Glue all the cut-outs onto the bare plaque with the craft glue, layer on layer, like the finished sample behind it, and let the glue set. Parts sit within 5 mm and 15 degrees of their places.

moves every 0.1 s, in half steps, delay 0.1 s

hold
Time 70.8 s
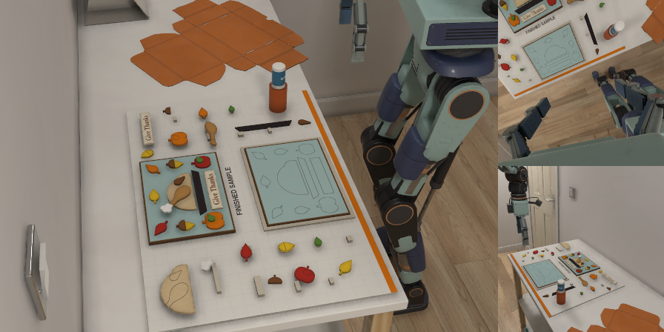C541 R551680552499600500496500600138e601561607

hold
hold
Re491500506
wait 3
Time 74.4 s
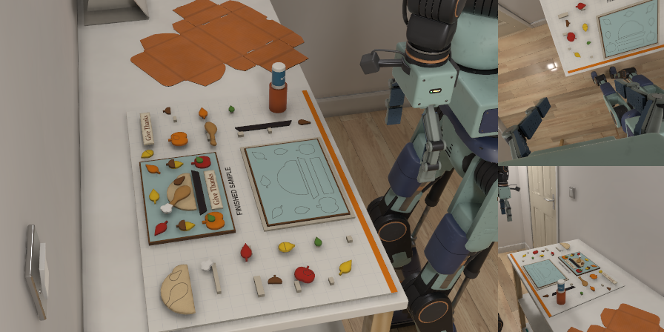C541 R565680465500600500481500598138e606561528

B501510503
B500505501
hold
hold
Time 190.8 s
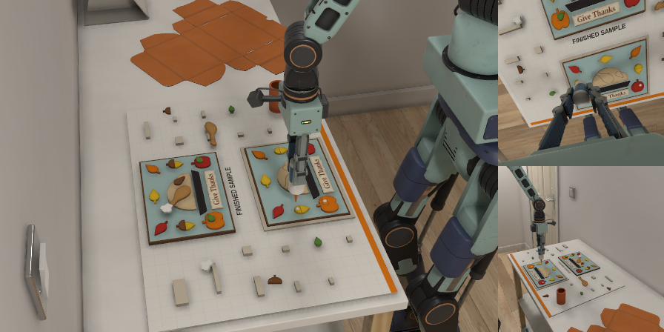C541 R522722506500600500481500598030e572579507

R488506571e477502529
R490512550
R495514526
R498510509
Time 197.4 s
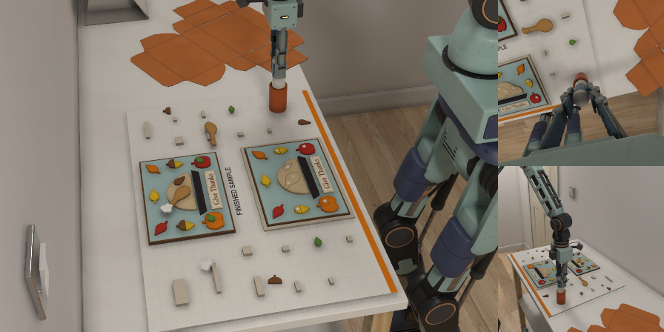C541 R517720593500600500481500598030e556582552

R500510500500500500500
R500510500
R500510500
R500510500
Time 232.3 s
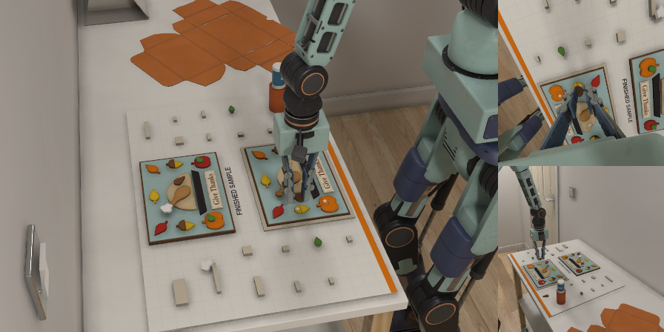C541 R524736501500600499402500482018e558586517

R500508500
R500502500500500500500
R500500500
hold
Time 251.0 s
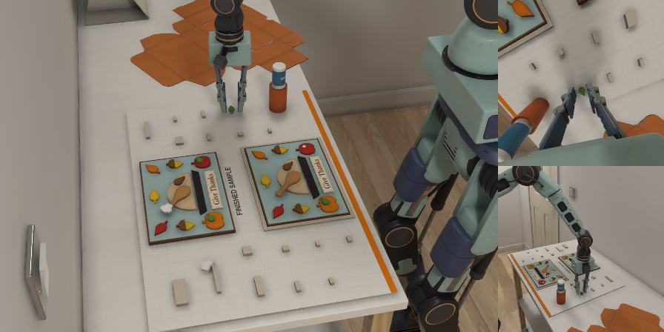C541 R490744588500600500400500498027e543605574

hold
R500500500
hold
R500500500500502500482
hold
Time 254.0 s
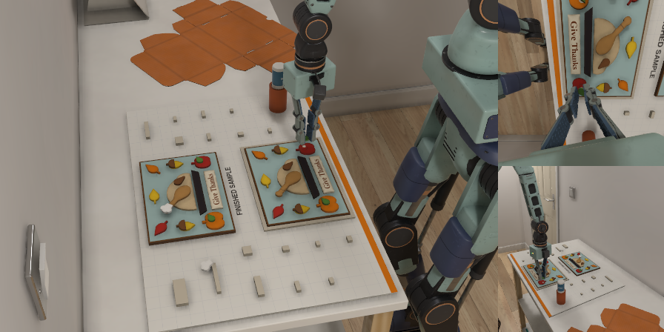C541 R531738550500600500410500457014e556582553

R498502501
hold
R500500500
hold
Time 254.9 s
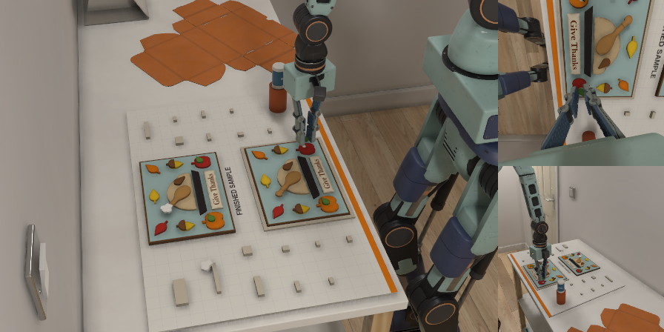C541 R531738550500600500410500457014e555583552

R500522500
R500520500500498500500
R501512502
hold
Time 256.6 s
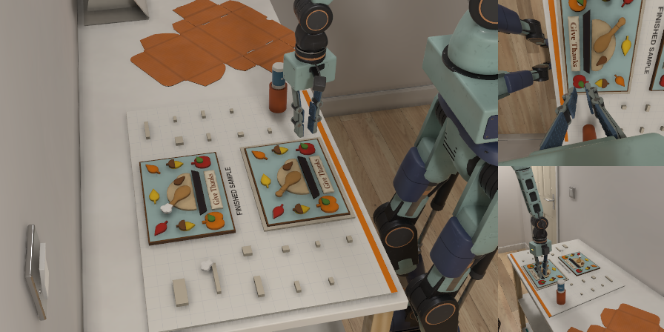C541 R531730552500600500408500461021e562577554

R477424570498588499500e555466504
R473434579498602499500e538480502
R472448582500606500500
R471470584502608499500
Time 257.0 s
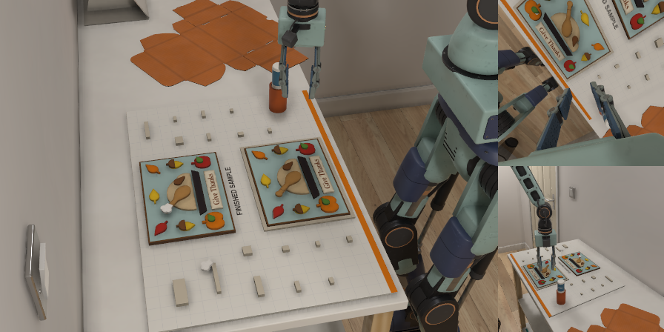C541 R526714566500600499402500521046e574570555

R471488584500608500500
R474498581499602498500
R476500575501592498500
R483502552502568499500
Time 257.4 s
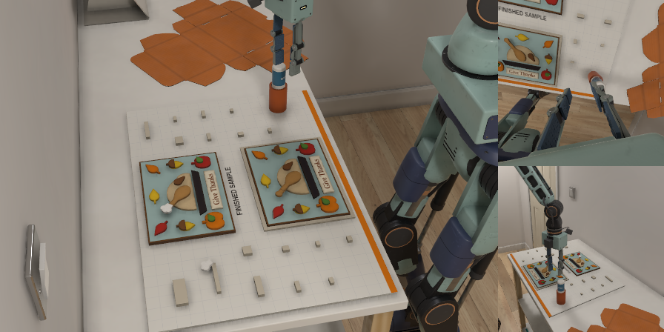C541 R521710584500600499448501585046e571572557

R490506532502542501500
R496508516502518501500
R499510504
R500508500500500500500
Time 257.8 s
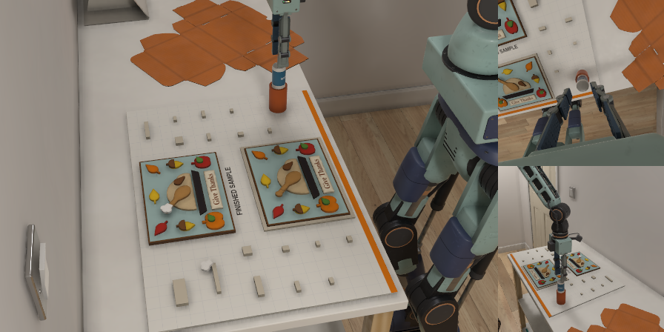C541 R518711593500600500481500598046e567575559

hold
hold
R499500498
hold
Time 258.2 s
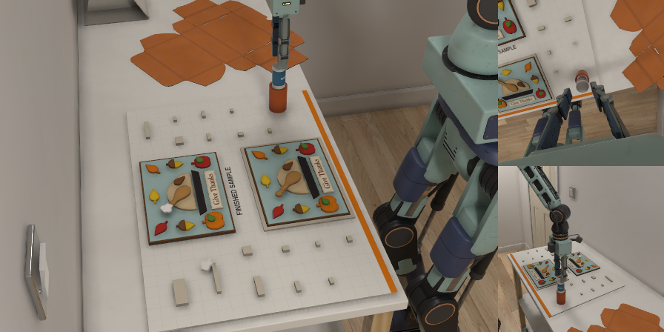C541 R518712593500600500482500598046e566575559

hold
hold
R500506500
R499512502
R499528502
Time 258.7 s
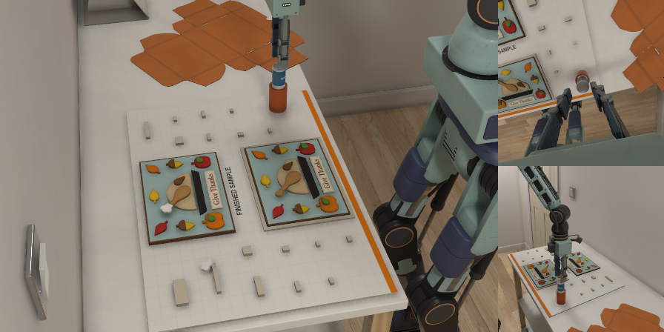C541 R518713592500600500482500598046e566576559

R497542503
R497550503
R497548503
R499534502
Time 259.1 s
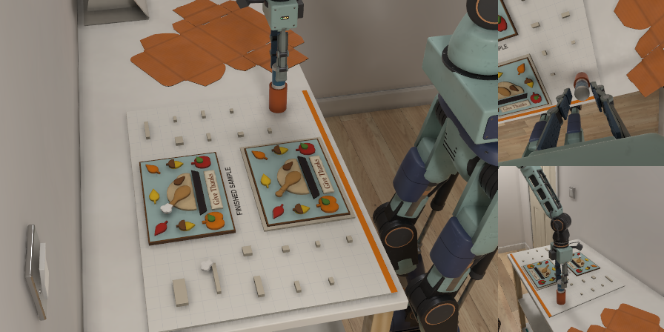C541 R517722593500600500481500598046e561580562

R498516501
R500506500
hold
hold
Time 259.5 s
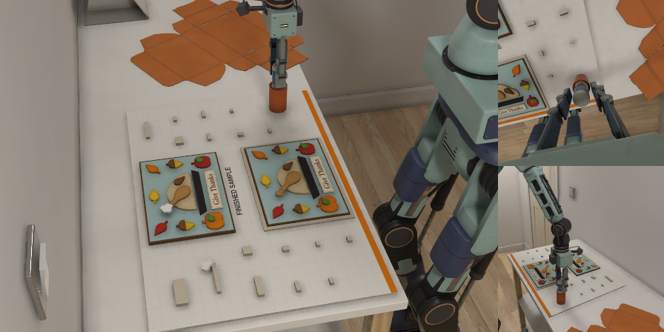C541 R517725593500600500482500598046e558583563

R500498500500500500480
hold
R500500500
hold
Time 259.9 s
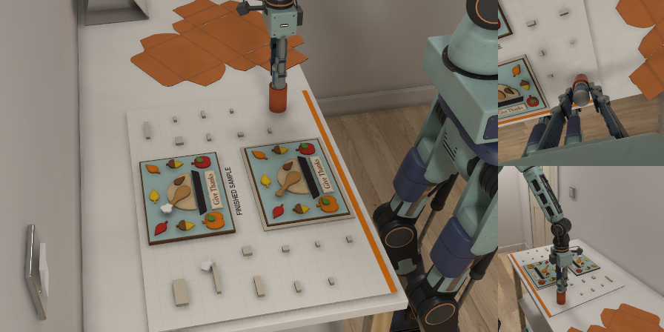C541 R517725593500600500482500598032e558583563

hold
hold
R500500500500500500495
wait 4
R500494500
R500482500
R500460500
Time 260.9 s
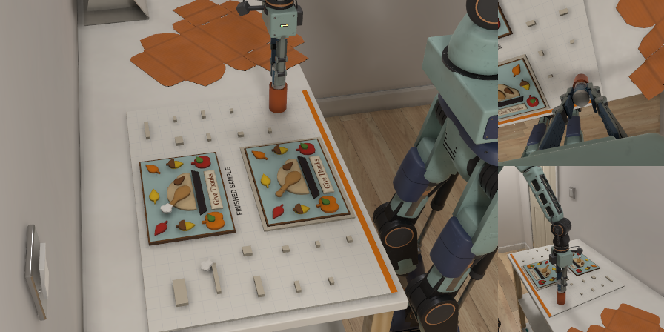C541 R517725593500600500482500598030e558583563

R500440500
R499432498
R501436498
R501458487
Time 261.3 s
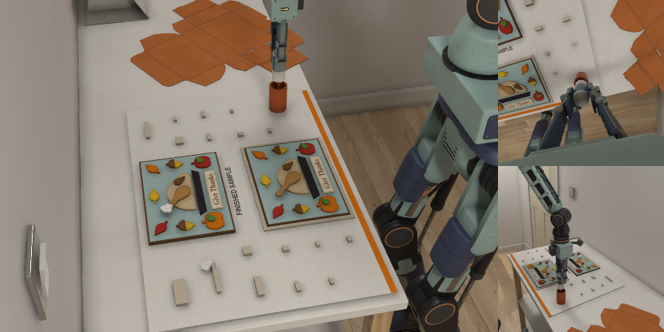C541 R517713593500600500482500598030e565577560

R499480471
R497494443
R498500416
R502502396
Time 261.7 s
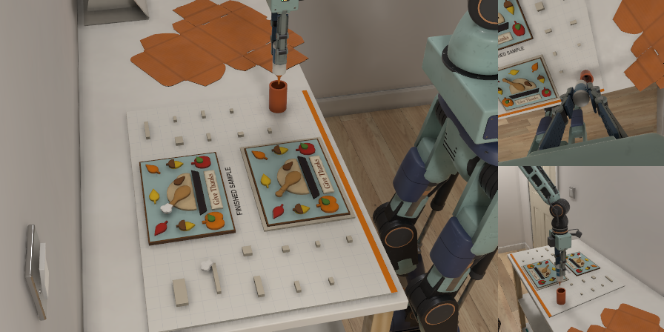C541 R517707587500600500482500598030e569573555

R501502388
R499502385
R499502385e507494447
R499502385
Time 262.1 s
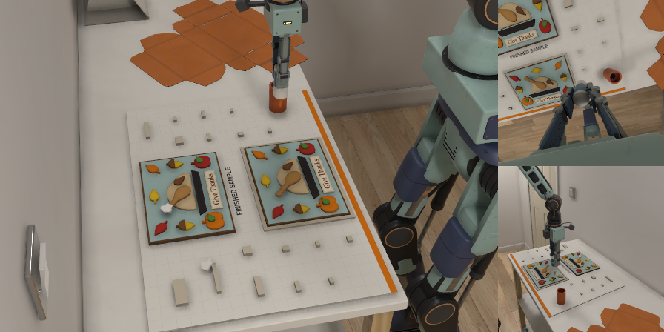C541 R517708563500600500482500598030e572570545

R499502385
R501506386
R499512386
R498524391
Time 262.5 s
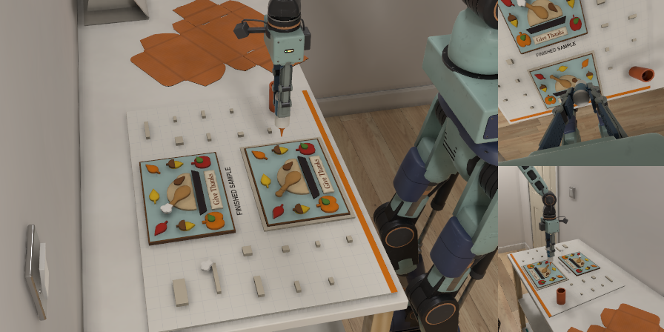C541 R516708537500600500482500598030e573570533

R498534399
R500538421
R501538448
R500526475
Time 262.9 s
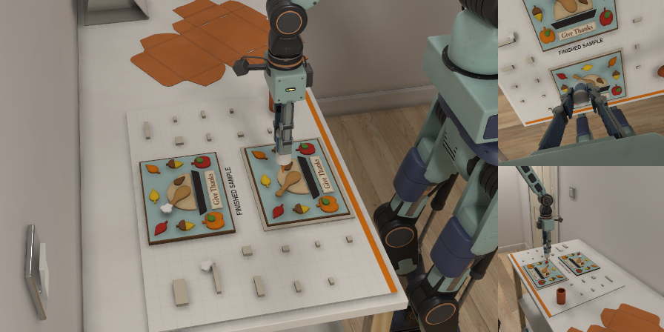C541 R516715516500600500482500598030e569575523

R498512492500500500500
R500504500
hold
hold
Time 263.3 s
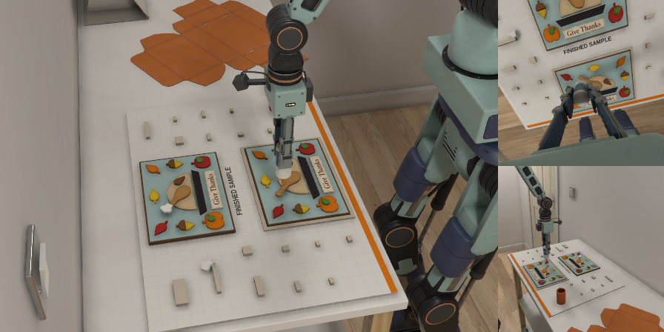C541 R516719512500600500482500598030e567577520

hold
hold
R498508501
R494518502
R494522502
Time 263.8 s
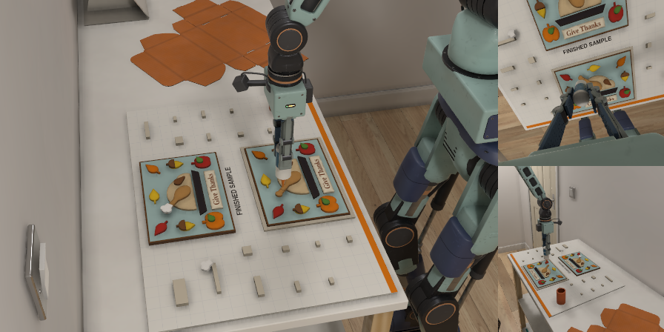C541 R516720512500600500482500598030e566577520

R494520502
hold
hold
R500500500
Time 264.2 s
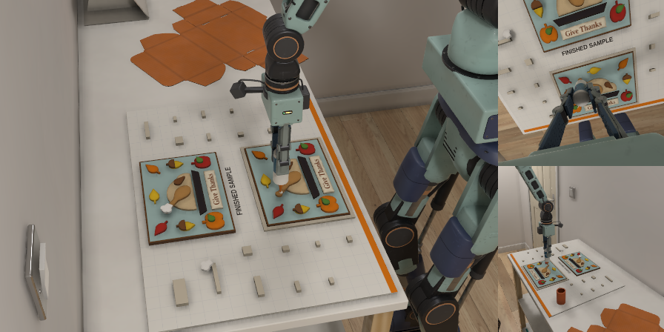C541 R515724513500600500482500598030e563580520

hold
R500500500
R500492500
R500480500
R501460502
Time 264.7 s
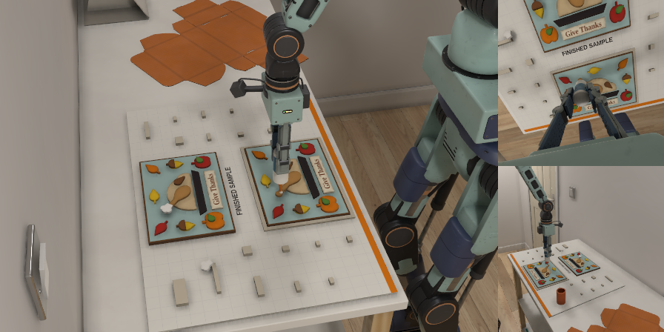C541 R515723513500600500482500598030e563580520

R502444506
R502440524
R502446547
R501464574
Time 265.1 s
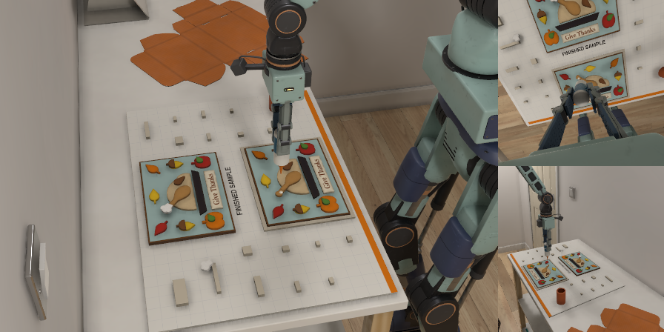C541 R515711516500600500482500598030e570574523

R503484597
R501496607
R502500611500500500500
R502500611
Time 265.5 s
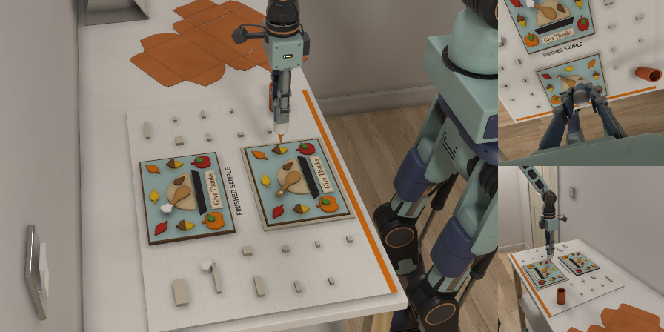C541 R516708537500600500482500598030e573570533

R502500609
R502500609
R502500611
R502500609
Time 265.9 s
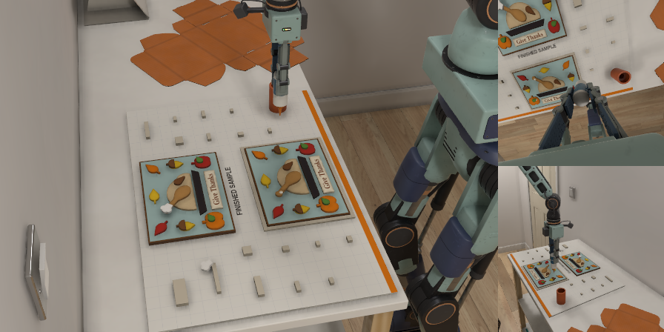C541 R516708562500600499481501598030e571570543

R502500609
R502500603
R502500595
R502500570
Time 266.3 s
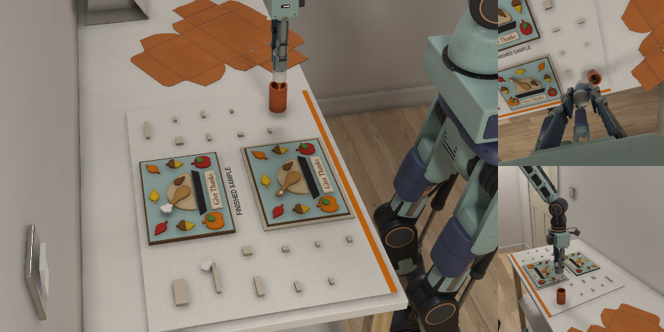C541 R517708585500600499482501598030e569572554

R501504541e491510513
R499516519e486510504
R499526504e483512505
R500534500e481514507
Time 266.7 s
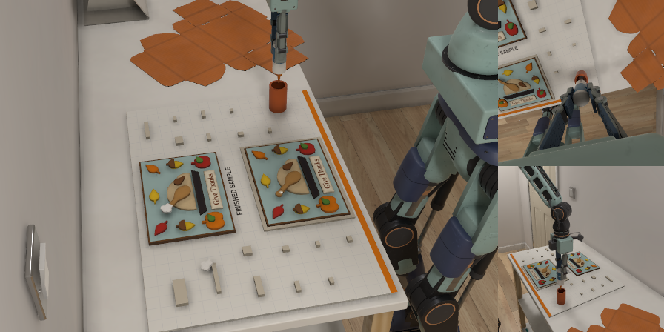C541 R517710593500600500481500598030e567575558

R502536499e482516509
R500526500e486512508
R500514500e493506504
Re496502501
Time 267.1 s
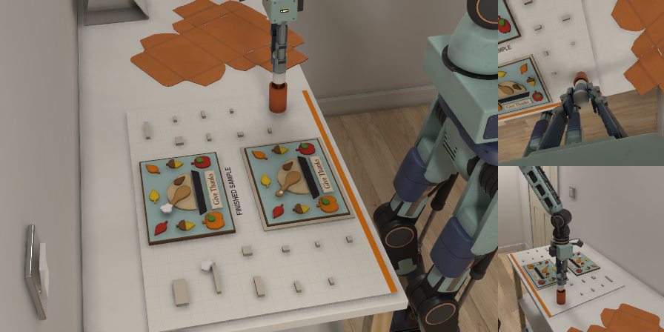C541 R517716593500600500481500598030e563578560

hold
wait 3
R498502501
R498506501
R498510499
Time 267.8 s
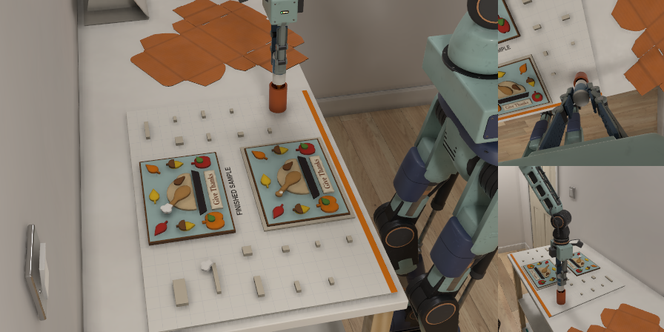C541 R517717593500600500481500598030e562578560

R499510498
R500510500
R500510500
R500510500
